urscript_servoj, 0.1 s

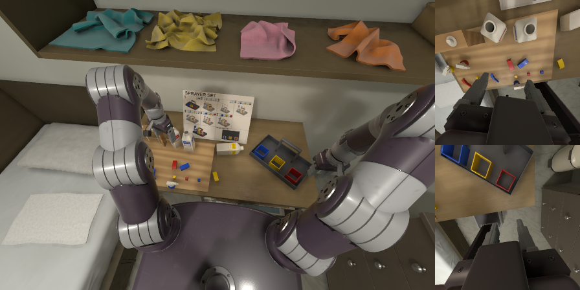R joints 33 16 17 119 1 28 -34, 328 -358 282, 0 1 -100, 1 -100 -1, 40. L joints 17 34 16 94 0 36 -38, 462 316 248, 0 0 -100, -36 -93 0, 80. Torso joints 820. Base. Camera 12 10 903, 55 6 -84, 11 -99 0
servoj([0.5746, 0.2857, 0.2959, 2.0757, 0.0175, 0.4893, -0.5960]) # right
rq_move(147) # right
servoj([0.3023, 0.5943, 0.2763, 1.6394, -0.0078, 0.6333, -0.6684]) # left
rq_move(38) # left
set_torso([0.820])
set_base([0.000, 0.000, 0.0000])

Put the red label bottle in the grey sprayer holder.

servoj([0.5783, 0.2878, 0.2956, 2.0734, 0.0188, 0.4902, -0.6008]) # right
servoj([0.2994, 0.5925, 0.2765, 1.6413, -0.0093, 0.6331, -0.6641]) # left
set_base([0.000, 0.045, -0.0004])
